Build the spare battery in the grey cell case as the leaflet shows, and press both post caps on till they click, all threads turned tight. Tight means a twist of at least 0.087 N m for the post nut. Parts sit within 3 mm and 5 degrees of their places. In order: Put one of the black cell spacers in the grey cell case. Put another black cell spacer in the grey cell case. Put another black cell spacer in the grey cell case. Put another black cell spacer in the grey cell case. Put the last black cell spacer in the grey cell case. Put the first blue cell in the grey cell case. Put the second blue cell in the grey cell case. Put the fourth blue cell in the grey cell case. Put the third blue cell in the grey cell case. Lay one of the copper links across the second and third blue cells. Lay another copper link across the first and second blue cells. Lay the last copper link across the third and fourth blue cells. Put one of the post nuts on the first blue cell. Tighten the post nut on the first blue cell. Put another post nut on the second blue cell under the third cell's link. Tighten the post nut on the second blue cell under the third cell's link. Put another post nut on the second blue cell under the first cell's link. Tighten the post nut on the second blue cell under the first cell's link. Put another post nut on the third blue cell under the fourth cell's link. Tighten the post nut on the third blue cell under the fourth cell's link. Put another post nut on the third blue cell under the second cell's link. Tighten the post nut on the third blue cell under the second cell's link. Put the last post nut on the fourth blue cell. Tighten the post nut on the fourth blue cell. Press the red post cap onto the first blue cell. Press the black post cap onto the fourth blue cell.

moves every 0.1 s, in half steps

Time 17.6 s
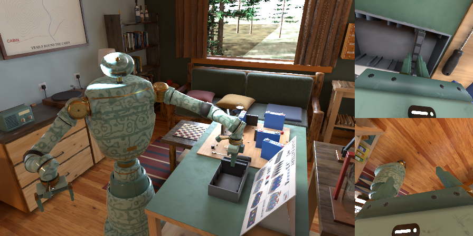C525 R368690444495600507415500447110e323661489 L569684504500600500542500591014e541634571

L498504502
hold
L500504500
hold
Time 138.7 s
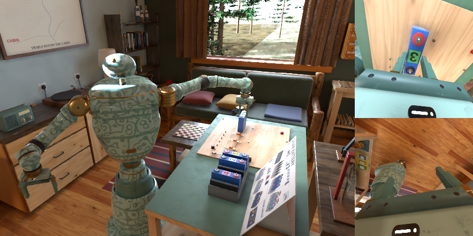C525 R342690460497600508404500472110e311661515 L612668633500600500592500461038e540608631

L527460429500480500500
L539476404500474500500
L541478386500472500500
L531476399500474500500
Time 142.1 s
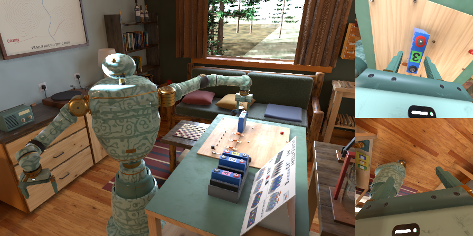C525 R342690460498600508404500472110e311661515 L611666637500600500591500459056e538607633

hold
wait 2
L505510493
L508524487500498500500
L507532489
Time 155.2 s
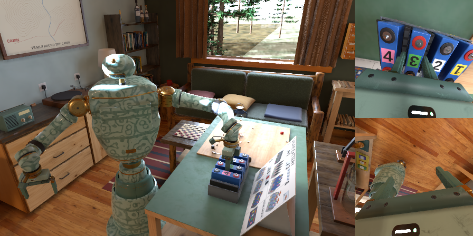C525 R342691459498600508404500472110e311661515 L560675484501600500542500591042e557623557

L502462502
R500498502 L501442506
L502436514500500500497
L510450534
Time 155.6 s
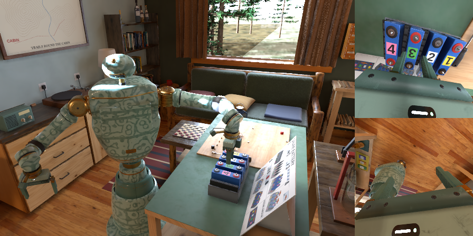C525 R342691459498600508404500472110e311661515 L560663486502600499542500591039e557619558

L517472557
L527488586
L533496607
L537498622
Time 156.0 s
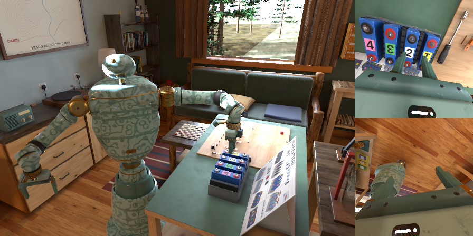C525 R342691459498600508404500472110e311661515 L566661504502600499542500591039e560617574

L537500624502498502500
L538504624
L538510624
L537520622
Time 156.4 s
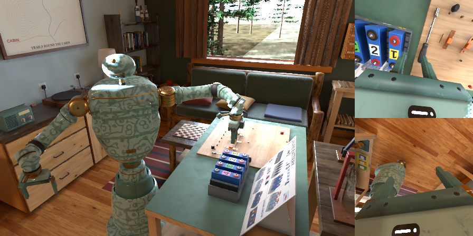C525 R342691459498600508404500472110e311661515 L575663530501600499541500591039e558612599

L537528620
L537534618e460486590
L537536618
L535536617
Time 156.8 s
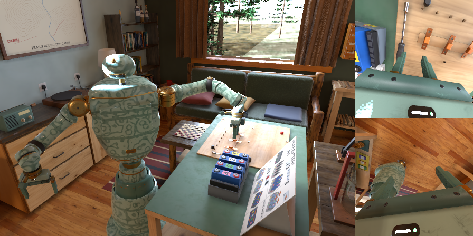C525 R342691459498600508404500472110e311661515 L582670555501600499541500591039e549608618

L535534617
L535534617e458506557
L538536616e461514549
L538536616500500502500e464516542
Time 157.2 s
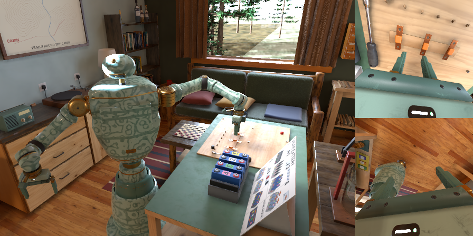C525 R342691459498600508404500472110e311661515 L590678580500600500541500591039e541609630

L537536618e469516534
L536536615e472520529
L534534609e481522520
L527532588e484522514
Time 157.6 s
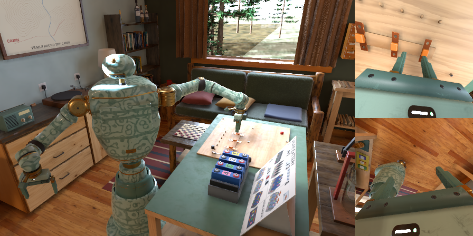C525 R342691459498600508404500472110e311661515 L597685603499600500542501591039e535613636

L518530561e495522505
L512522536
hold
hold
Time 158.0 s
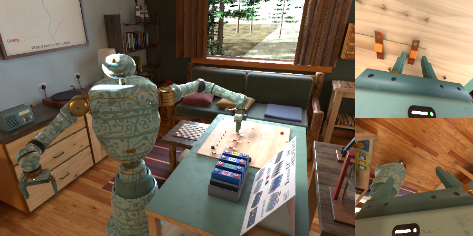C525 R342691459498600508404500472110e311661515 L599689610500600500542500591039e534616637

hold
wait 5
L500500500
L502502498
hold
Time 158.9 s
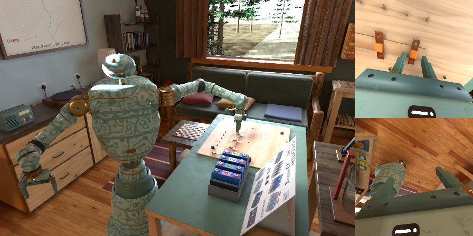C525 R342691459498600508404500472110e311661515 L600689609500600500542500591039e534616637

hold
hold
L500516498
L502532496
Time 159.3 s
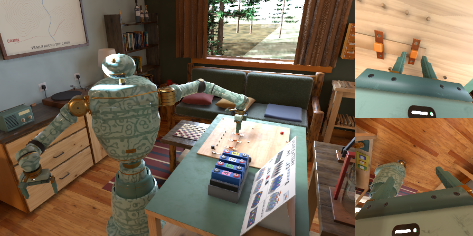C525 R342691459498600508404500472110e311661515 L600690609500600500542500591039e535617636

L502532496
L502522500
L500512502
hold
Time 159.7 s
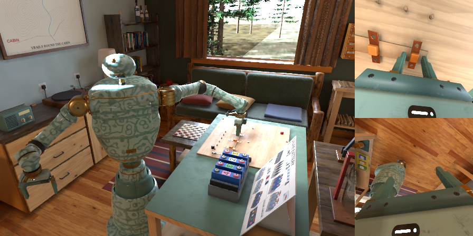C525 R342691459498600508404500472110e311661515 L600695609500600500542500591039e536619635

L500500500500498500500
L500498500500498500460
hold
hold
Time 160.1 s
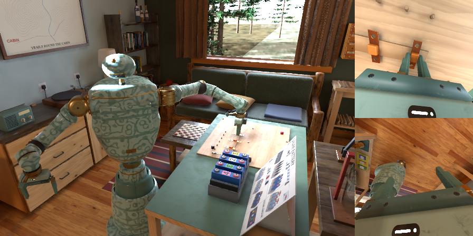C525 R342691459498600508404500472110e311661515 L600695609500600500541500591019e536618635

hold
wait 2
L498478498500502500500
L495456489500506500500
L487450472500512500500
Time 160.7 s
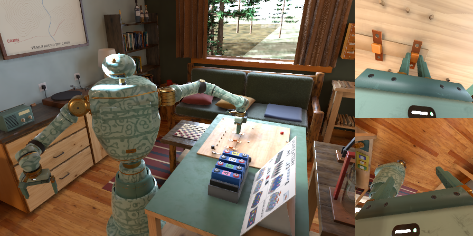C525 R342691460497600508404500472110e311661515 L600691608500600500542500591019e535616636

L478456451500520500500e496486503
L467460425500530500500e504490497
L460460404500540500500e511488489
L455462393500544502500e518486482
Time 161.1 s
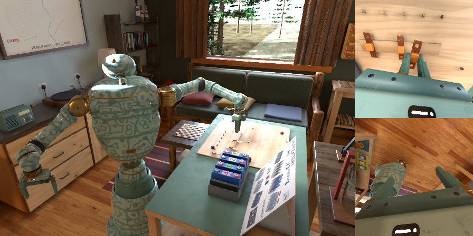C525 R342691459497600508404500472110e311661515 L594682593501600500560499580019e536613636

L454462391500544502500e528490471
L455460391500544502500e530492468
L455460391500544500500e535494460
L454460389500546500500e538496454
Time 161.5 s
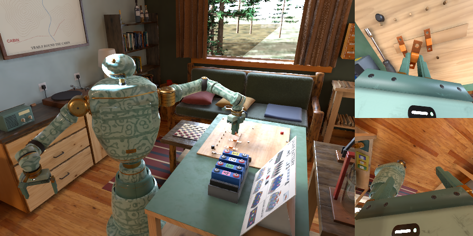C525 R342691459497600508404500472110e311661515 L584674570500600500582499557019e542611629

L454460389500546500500e541498445
L455460391500544502500e542500437
L455460393500544502500e544504427
L454462391500546500500
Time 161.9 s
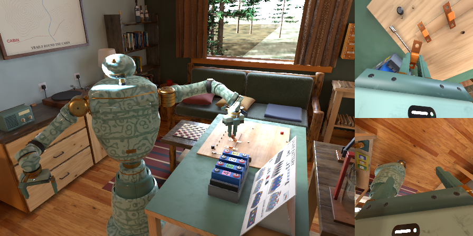C525 R342691459497600508404500472110e311661515 L575666547500600501596500527019e551611616

L454464391498544500500
L454474389498544500500
L454484389500544500500
L452494385500546500500
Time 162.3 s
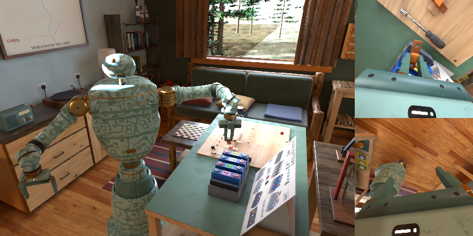C525 R342691459497600508404500472110e311661515 L565660524500600501600500495019e558613596

L452498385498544500500
L455500395498540500500
L461502408498536500500
L473510430498526500500
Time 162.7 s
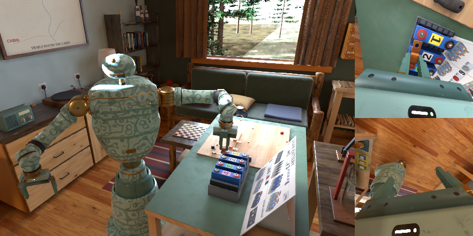C525 R342691459497600508404500472110e311661515 L555660501500600501594500465019e560616574

L484518456498516500500
L492514481498508500500
hold
hold
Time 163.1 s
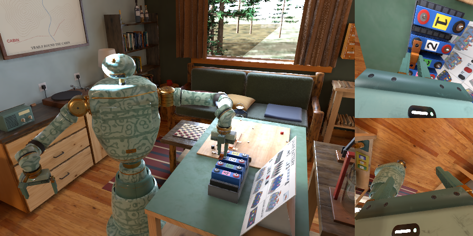C525 R342691459497600508404500472110e311661515 L553663495500600500591500458019e559617568

hold
hold
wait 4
L500498500502500500500
L500500498502498500500
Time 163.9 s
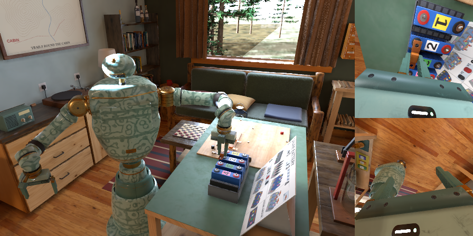C525 R342691459498600508404500472110e311661515 L553663495500600500591500458019e559617568

L498504498
L498508500
L500508500
L500508500
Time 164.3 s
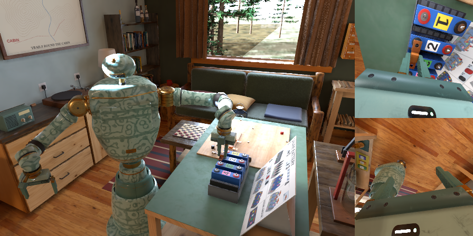C525 R342691459498600508404500472110e311661515 L553664495500600501591500459019e559617567

L500508500
L500510502
L500510502
L500508502
